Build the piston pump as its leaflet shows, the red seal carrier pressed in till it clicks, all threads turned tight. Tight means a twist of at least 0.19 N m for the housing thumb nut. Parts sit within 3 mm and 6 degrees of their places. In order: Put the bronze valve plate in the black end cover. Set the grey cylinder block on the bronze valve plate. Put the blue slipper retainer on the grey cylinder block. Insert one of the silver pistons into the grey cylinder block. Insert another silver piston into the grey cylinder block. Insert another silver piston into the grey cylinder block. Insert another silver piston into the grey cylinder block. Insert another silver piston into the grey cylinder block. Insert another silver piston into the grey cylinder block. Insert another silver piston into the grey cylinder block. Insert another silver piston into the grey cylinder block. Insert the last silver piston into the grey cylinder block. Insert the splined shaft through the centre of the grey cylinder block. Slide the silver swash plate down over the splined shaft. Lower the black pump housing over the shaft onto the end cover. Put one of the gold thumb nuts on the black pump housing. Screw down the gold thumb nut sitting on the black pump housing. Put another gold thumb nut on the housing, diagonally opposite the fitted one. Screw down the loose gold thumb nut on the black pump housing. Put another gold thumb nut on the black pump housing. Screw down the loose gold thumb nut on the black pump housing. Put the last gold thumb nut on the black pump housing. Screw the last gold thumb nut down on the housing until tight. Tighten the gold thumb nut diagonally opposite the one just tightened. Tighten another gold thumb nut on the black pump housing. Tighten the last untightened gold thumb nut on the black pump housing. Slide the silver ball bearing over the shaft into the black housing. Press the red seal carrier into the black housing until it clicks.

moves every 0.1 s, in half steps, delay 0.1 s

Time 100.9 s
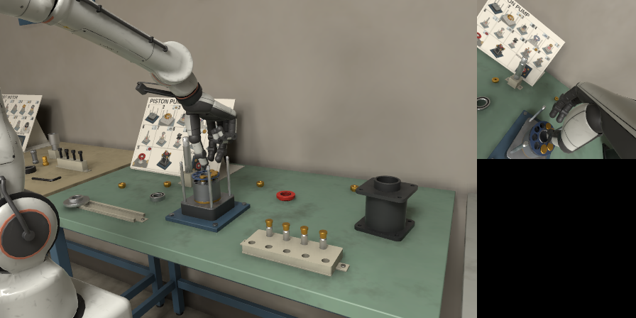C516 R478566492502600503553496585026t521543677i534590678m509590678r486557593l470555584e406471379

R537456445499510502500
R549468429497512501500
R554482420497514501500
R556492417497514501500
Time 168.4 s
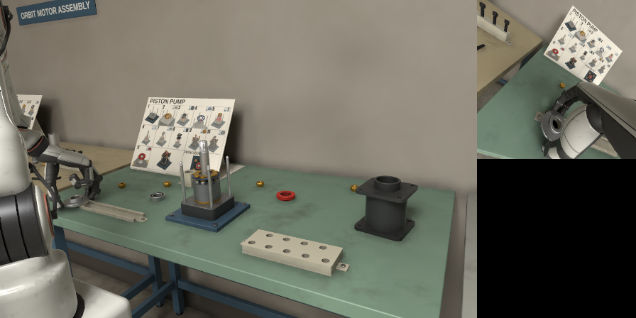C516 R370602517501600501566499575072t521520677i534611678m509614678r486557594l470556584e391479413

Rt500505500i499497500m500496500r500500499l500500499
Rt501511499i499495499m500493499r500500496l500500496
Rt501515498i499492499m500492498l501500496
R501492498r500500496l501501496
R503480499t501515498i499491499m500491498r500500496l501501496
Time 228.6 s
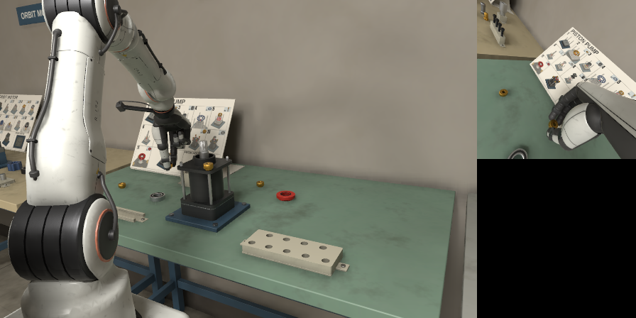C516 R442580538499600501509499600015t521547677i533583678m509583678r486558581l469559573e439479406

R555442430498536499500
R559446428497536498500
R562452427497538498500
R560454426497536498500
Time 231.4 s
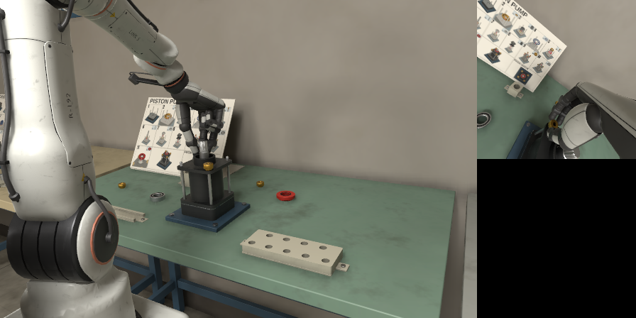C516 R471564504504600497559500580015t521547677i533583678m508582678r486562579l469560572e438472378

R501504498t500521494i499491497
R501502498
R504502498500502500500
R504502498500514500500
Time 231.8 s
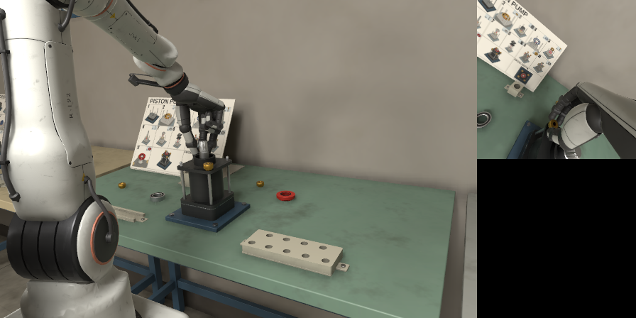C516 R471565504504600497560500580014t521546677i534582678m508582677r486562579l469560572e438472378

R502502497500528500500
R502502497500534500500
R504502498500536500500
R502502497498536499500
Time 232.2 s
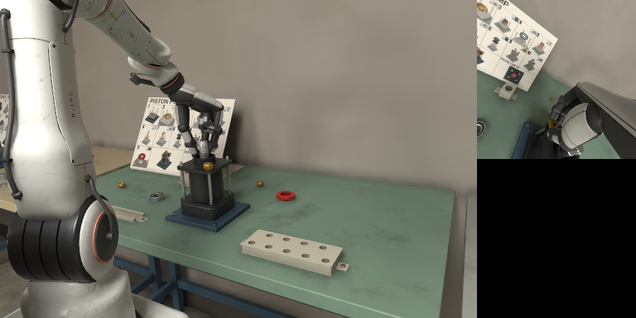C516 R471564504503600498577499564014t521547677i534582678m508582677r486562579l469560572e438472381

R502502497498534499500
R502502497498534499500
R502502497498534499500
R502502497498520499500
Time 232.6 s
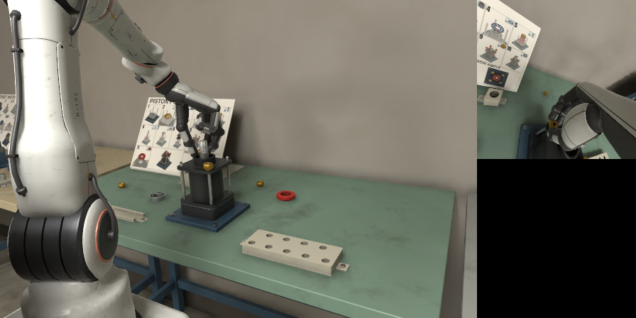C516 R471564504503600497591499542014t521547677i534582678m508582677r486562579l469560572e437473388

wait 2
Rt500516496i498494498m500492497
Rt500505499i499498499m500497499
Rt500499500i500501500m500501500
Rt500499500i500501500
R503504495500502500500t500499500i500502500m500502500
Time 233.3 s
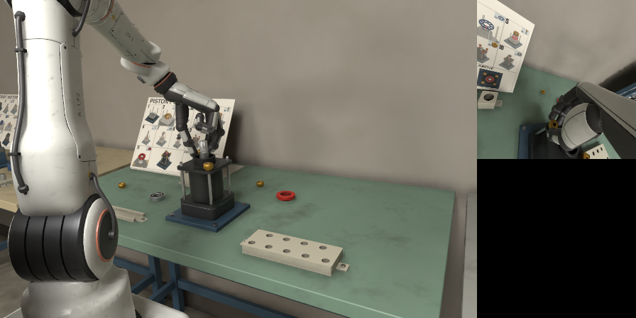C516 R471564504503600496591499541017t521545677i534584678m508583678r486562579l469560572e437473389

R502502497t500498500i500502500m500502500
Rt500495499i500506500m500506500r500499502l500499502
Ri500506500m500506500
Rt501499499i500504500r500497508l501497507
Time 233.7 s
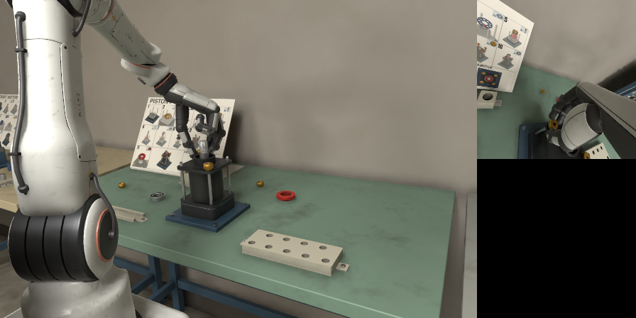C516 R471565504503600496592499540025t521541677i534588678m508587678r486561580l469559573e437473389

Rr500498505l501498504
Rt501502500r500498509l501498507
R499496497503500502500r500499507l501499506
R499494495508500507500i499500500r500499507
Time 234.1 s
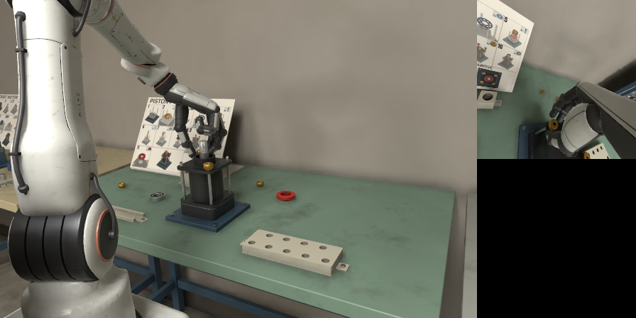C516 R471565504503600496592499540028t521541676i534591678m509590678r486558589l469556580e437473388

R508494482
R520496474l500500501
R523500493
R520498517
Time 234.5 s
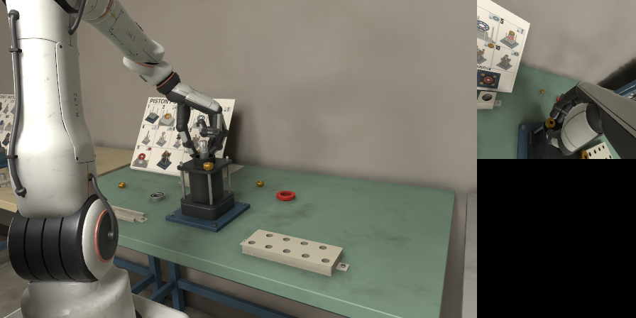C516 R473564501500600500592500540027t522542676i533591678m509590678r486557594l470556584e438472384

R506500525
R493498524501500498500t502504500
R490500524t506508499
R492500525t508510499
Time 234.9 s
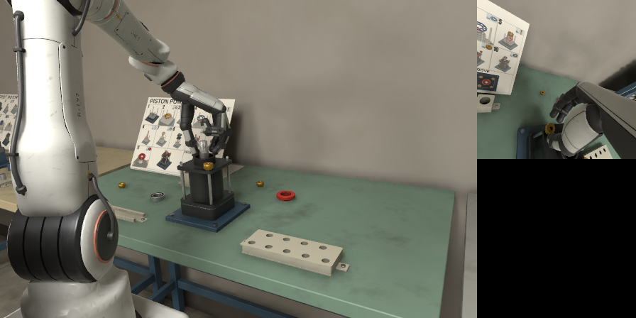C516 R474564505500600499592501540035t516535677i533591678m509590678r486557594l469555584e438473389

R485500517t508513498
R474498505t505513498
R465498489t502508498
R467498478t498499500
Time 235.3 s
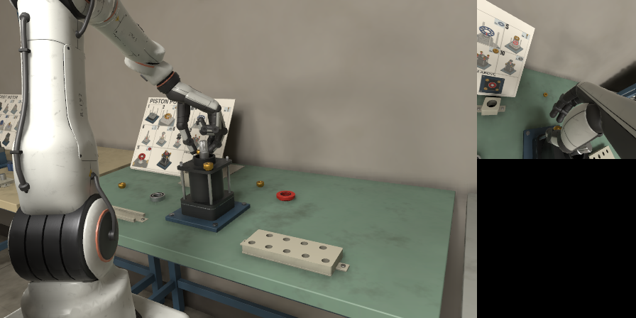C516 R469565508500600499592500540023t524547676i533591678m509590678r486557594l469555584e437474390

R482498471t497495501
R498502464m500493498
R509502461m500488497
R514502464m500485496
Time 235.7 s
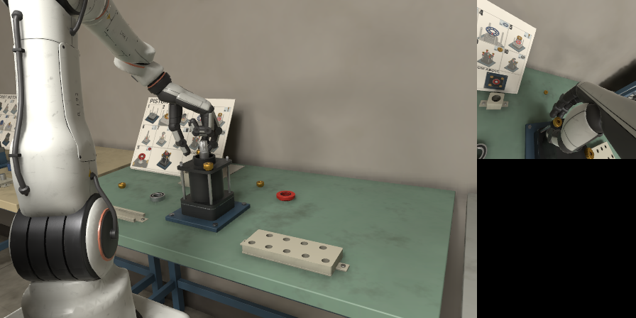C516 R467564503501600500592499540033t522543677i534594679m509600681r486557594l469555584e437472384

R526502476i499494499m499486495
R536502494i498489498
R536502514i498489498m500502501
R525500524i499496499m500505502
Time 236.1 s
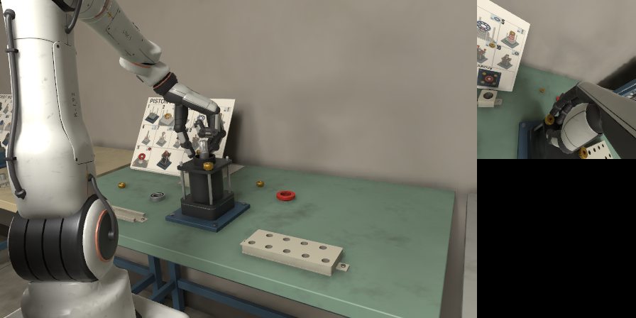C516 R473565500500600500592500540024t522542677i534590678m508585676r486557594l469555584e438472384

R508500526i500501500
R493498524
R490500524t506507499m500501500
R495498525t507510498i500501500
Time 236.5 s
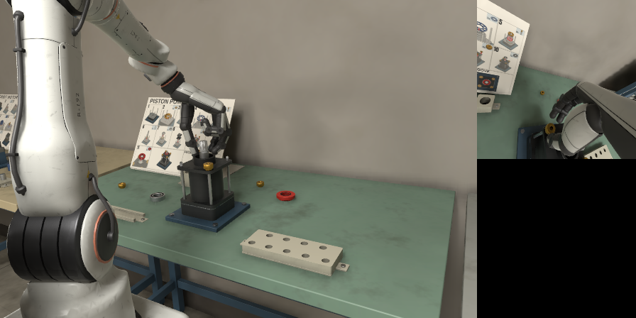C516 R474565505500600499592501540033t516535677i533590678m509590678r486557594l469555584e438473389

R485498517t507512498
R474498505t504513498
R466498487
R468498476t499499500
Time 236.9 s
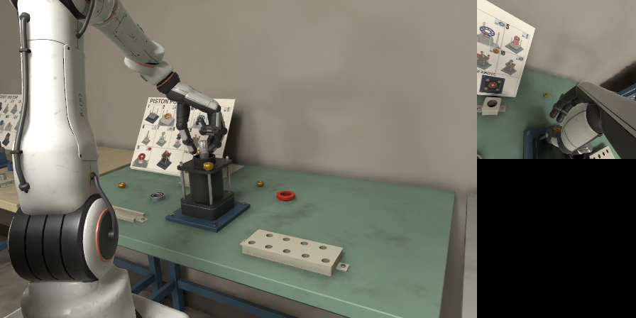C516 R469565508500600499592500540022t524547676i533590678m509591678r486557594l469555584e437474390

R482498471t498495501
R499502467m500493498
R509502461m499488497
R515502462t499499500m499485496
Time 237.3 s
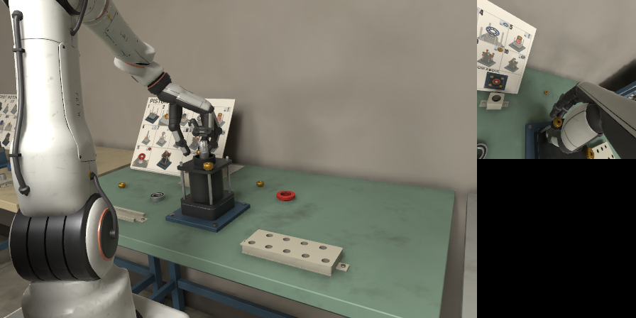C516 R467564503501600500592499540032t522543677i534593678m509601680r486557594l469555584e437472384

R527502474m499485496
R536502494i498490499
R534502513i498490498m500502500
R525500524i500496499m501505501
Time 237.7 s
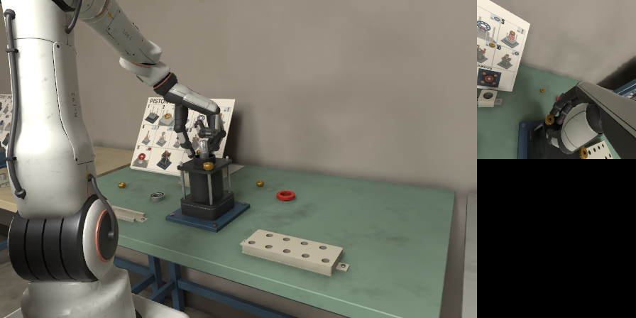C516 R473565500500600500592500540024t522542676i533591678m508585676r486557594l469555584e438472384

R509500524i500501500m501505502
R496498523m500503501
R492500525t505507500
R492500525t508509499
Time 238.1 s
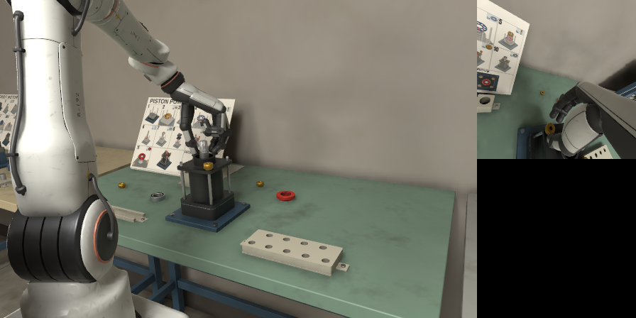C516 R474565505500600499592501540034t516535677i533590678m509590678r486557594l469555584e438473389

R485500517t508513498
R474498505t505513498
R465498489t502508498
R468498476t498499500
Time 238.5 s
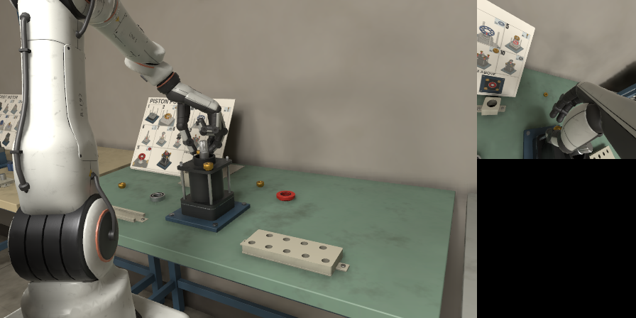C516 R469565508500600499592500540023t524546676i533590678m509591678r486557594l469555584e437474390

R482496471t497496501
R500500465t497495501m500493498
R509502461m499487497
R515502462m499485496
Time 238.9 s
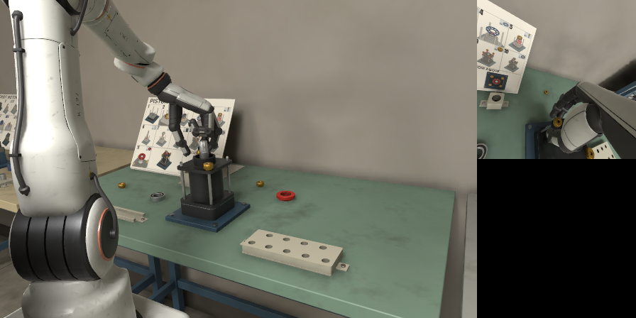C516 R467564503501600500592499540032t521543676i534593679m509601680r486557594l469555584e437472384

R526502476m499485496
R536502494i498489498
R534502513i498490498m500502501
R525500524i500496499m501506501
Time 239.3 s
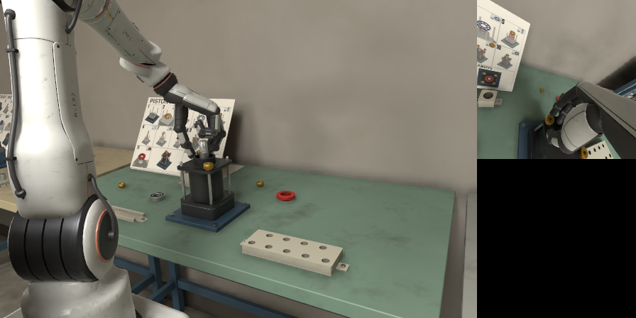C516 R473565500500600500592500540023t521543676i533590678m508584676r486557594l469555584e438472384

R508500526i500501500
R495498525
R492500525t506507499
R493500524t508509499i500501500
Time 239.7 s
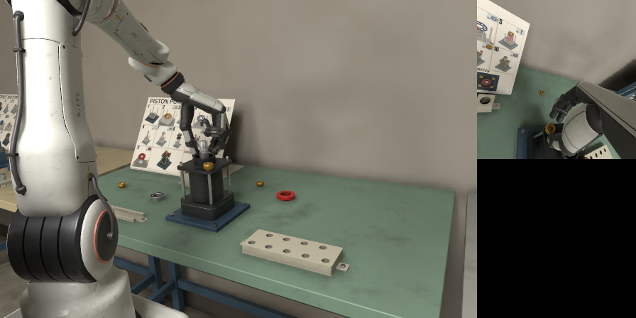C516 R474565505500600499592501540034t515535677i533590678m509591677r486557594l469555584e438473389

R486500515t508512498
R474498505t506513498
R467498490t503508499
R468498476t499499500
